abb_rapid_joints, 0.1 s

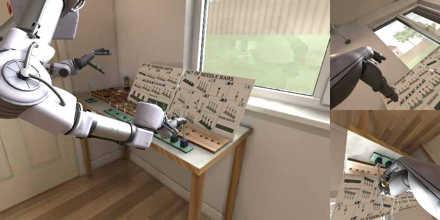R joints -40 40 101 -64 18 -58, 360 -343 125, 98 17 0, -8 45 -89, 19, tips 15 30 125, 22 64 125, 5 65 126, -11 40 66, -27 38 59. L joints -58 15 135 0 29 0, 288 257 298, 92 -15 -37, -34 20 -92, 96, tips 15 12 123, 26 -105 124, 5 -106 125, -16 -106 122, -40 -102 103. Torso joints 622. Base. Camera -75 -851 434, 54 76 -35, 82 -57 1
T_ROB_R: MoveAbsJ [-40.2,40.4,101.4,-64.0,17.6,-58.4], vmax, fine, tool0;
T_ROB_R: g_MoveTo 19.4;
T_ROB_R: Set_thumb [14.6,29.8,124.6];
T_ROB_R: Set_index [21.9,63.6,125.0];
T_ROB_R: Set_middle [5.0,64.7,125.6];
T_ROB_R: Set_ring [-11.3,39.9,66.0];
T_ROB_R: Set_little [-27.1,37.8,59.2];
T_ROB_L: MoveAbsJ [-57.6,14.6,134.9,0.4,28.6,-0.5], vmax, fine, tool0;
T_ROB_L: g_MoveTo 96.0;
T_ROB_L: Set_thumb [15.0,12.0,123.1];
T_ROB_L: Set_index [25.9,-105.5,124.4];
T_ROB_L: Set_middle [5.0,-106.2,125.3];
T_ROB_L: Set_ring [-16.1,-106.3,121.7];
T_ROB_L: Set_little [-39.7,-102.0,103.2];
Set_torso [621.5];
Set_base [0.0,0.0,0.0];

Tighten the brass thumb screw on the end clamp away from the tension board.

T_ROB_R: MoveAbsJ [-40.7,41.2,102.7,-74.3,13.0,-53.6], vmax, fine, tool0;
T_ROB_R: g_MoveTo 19.1;
T_ROB_R: Set_thumb [14.7,29.6,124.6];
T_ROB_R: Set_index [21.5,62.9,125.0];
T_ROB_R: Set_ring [-11.4,39.7,66.0];
T_ROB_L: MoveAbsJ [-57.5,14.5,134.9,0.3,28.5,-0.4], vmax, fine, tool0;
T_ROB_L: Set_thumb [15.0,11.9,123.1];
T_ROB_L: Set_index [25.9,-105.4,124.4];
